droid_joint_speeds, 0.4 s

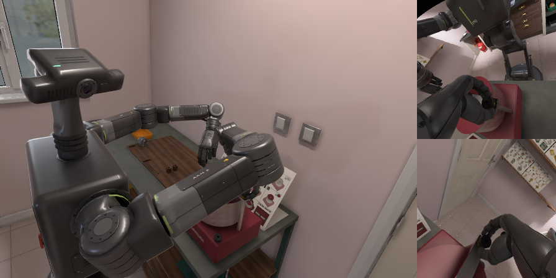R joints 112 11 -114 83 94 -106 146, 494 -116 290, 0 0 -100, 13 -99 0, 28, tips 15 25 124, 24 67 126, 6 68 126, -10 40 66, -22 39 60. L joints 91 25 -84 58 124 -105 -101, 492 138 289, 0 -2 -100, 78 63 -1, 27, tips 15 -26 125, 24 -67 126, 7 -69 126, -10 -40 66, -22 -39 59. Torso joints 383. Base. Camera -61 -550 812, 58 70 -43, 79 -60 8

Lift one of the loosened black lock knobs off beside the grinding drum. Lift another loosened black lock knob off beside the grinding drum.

[-0.02, -0.02, 0.02, -0.06, 0.05, -0.05, 0.11, 0.90, 0.002, 0.027, -0.008, -0.003, -0.016, -0.006, 0.000, -0.019, -0.007, 0.000, 0.001, -0.006, 0.001, 0.000, -0.005, 0.00, -0.04, 0.01, -0.04, -0.03, -0.08, -0.11, 0.90, 0.004, -0.036, -0.013, -0.003, 0.016, -0.005, -0.003, 0.023, -0.008, 0.000, -0.001, -0.007, 0.001, 0.000, -0.004, 0.000, 0.000, 0.000, 0.000]
